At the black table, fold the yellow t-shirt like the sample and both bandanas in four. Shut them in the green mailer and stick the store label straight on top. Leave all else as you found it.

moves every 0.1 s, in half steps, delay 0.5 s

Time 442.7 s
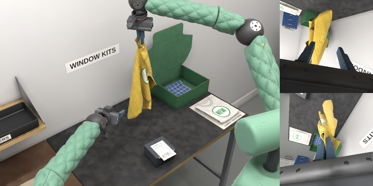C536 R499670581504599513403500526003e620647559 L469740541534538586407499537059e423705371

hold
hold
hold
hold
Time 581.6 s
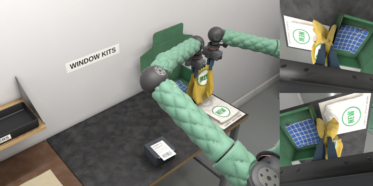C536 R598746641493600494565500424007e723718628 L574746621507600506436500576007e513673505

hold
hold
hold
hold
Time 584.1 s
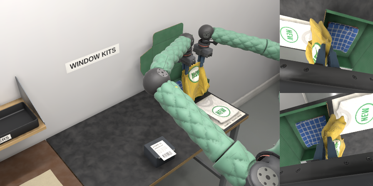C536 R585749656493600495564500424007e710720630 L561749636507600505436501577007e517681512

R480518521 L482520522
R479518518502500501500 L481518519503500503500
R482522517504500501500 L480520516
R484520516 L482520515
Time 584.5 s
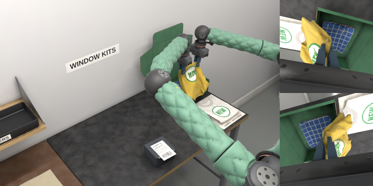C536 R581753661493600496564501423007e705721631 L557753641506600506436499577007e518684515

R485520514e473510499 L485522514502498501500
R485522514501500503500 L487522515504498501500e518534527
R485522512503500503500 L487524513
R487524513 L487522513503500503500
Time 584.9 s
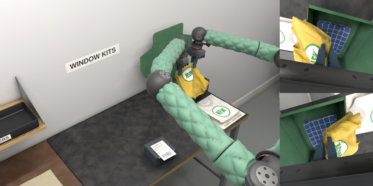C536 R577758666492600497564503423007e701723631 L553758646504600507436497577007e520688518

R488530511 L486530510
R487528513502500501500 L488530511
R488528511504500501500 L488530511502500501500
R488528511 L489528509504500501500
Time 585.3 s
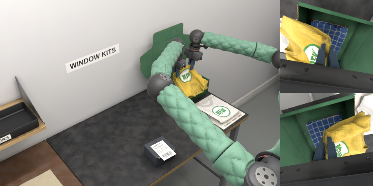C536 R574763670490599498564505423007e699723631 L550764650504600509435496576007e521691520

R488528511503500503500 L489528509e519538525
R486528510 L488526511503498503500e524534529
R490526511 L488526511
R488526511503500503500 L488528511
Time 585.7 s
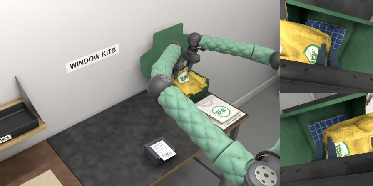C536 R571770673490599500564506423007e697726631 L547771653503599510435494576007e522696523

R488528511 L486530510504500501500
R488528511 L488526511
R488524511504500501500 L489524509503500503500
R491520508 L491520508
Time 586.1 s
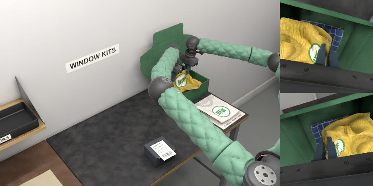C536 R569777676488599501563508423007e694729631 L545777656501599511435492576007e523700524

R494514504 L494514504
R496506501 L496506501502498501500
hold
hold
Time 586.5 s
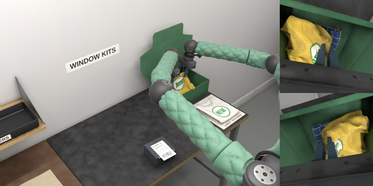C536 R566783679487599502563510423007e692732631 L542783658501599513435491576007e524705526

hold
hold
hold
R501496498
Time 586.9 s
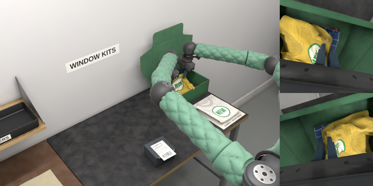C536 R566785680487599503563510423007e691733631 L541785659500599513435490575007e524707527

R501494496
hold
hold
R501496498
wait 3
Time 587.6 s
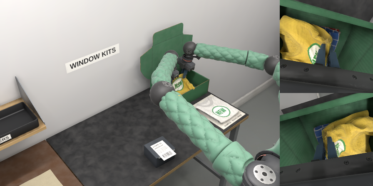C536 R566785680487599503563510423007e691733631 L541785659500599513435490575007e524707527

R498498499501498503500 L498498499
R495502503 L497502503502500501500
R492506506503500503500 L494506506503500503500e525524521
R489510507505500504500 L491510508505500504500
R491512510505500504500 L489510509507500504500
R491512510505500504500 L489510509505500504500
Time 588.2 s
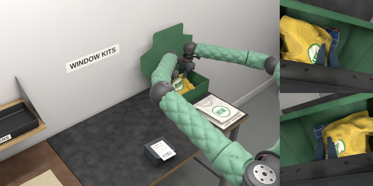C536 R566785680486599503563511423007e691733631 L541785660500599513435490575007e524707527

R489510509504500506500 L489510509504498506500
R489510507504500506500 L491510508505498504500
R491508508505500504500 L492508506505500504500
R492506504506500502500 L492504504505500504500
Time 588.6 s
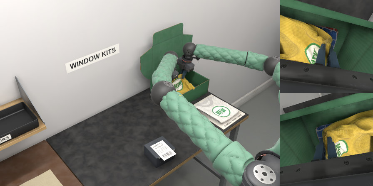C536 R564788682484599505563514424007e690735631 L540788662498599516436486575007e525707528

L496500501
hold
R501494498
hold
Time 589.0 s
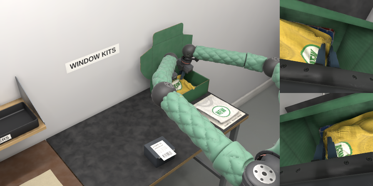C536 R562791685481598508562518424007e689737631 L538791664495598519436482574007e526709529

hold
hold
hold
hold
hold
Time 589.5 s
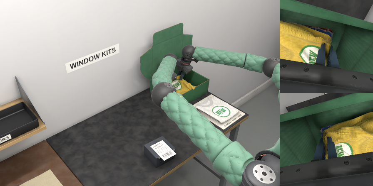C536 R561791685481598509562519424007e689737631 L537791665494598520436481574007e526709529

R499496497499500502508 L501496496500500500508
hold
R501496498502500501515 L499498497502500501510
hold
R499496496502500501511 L499496496502500501511
hold
R499496497 L499494497502498501500
R497490501503502503500 L497492501503498503500
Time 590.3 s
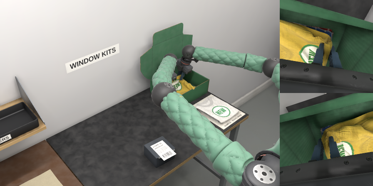C536 R561791685480598509562520424024e690737631 L537791665494598520436481574024e526710529

R497484503506502506500 L495486503506500506500
R497478503510502508500 L495480503510500508500
R495474503510500508503e494498500 L496474501510498508503e513498511
R494470500506500506500e487496500 L498472499506498506500
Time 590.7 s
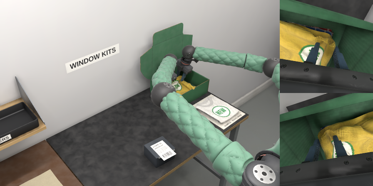C536 R561791685480597510562520424036e690737631 L537791665494598521436480574036e525709528

R496470499 L498468499503500503500
R500472500501500503500 L498470499502500501500
R500470500502500501500 L498468499502500501500
R501466498 L501466498
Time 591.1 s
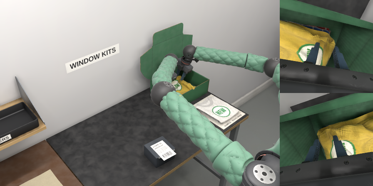C536 R561789686476596515560527425036e692736631 L536789666490596526436474572036e525706527

R499462496500500500496 L502462494500500500496
R503460492497500497500 L505460491497500497500
R506456489494500494493 L506458489494502494493e520510517
R509452484492500493500 L509456484492502493500e520506517
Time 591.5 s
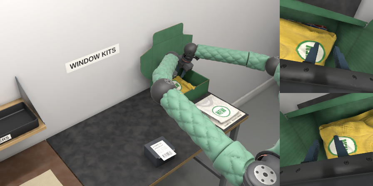C536 R560783687474595517559530425039e693734631 L536783666488595528436471571039e525702527

R513450481492498493500 L512452483492500493500e518506515
R514456484494498494500 L512456483493500496500e518506515
R511470487 L509468486495500496500
R505482491499500497500 L508480490
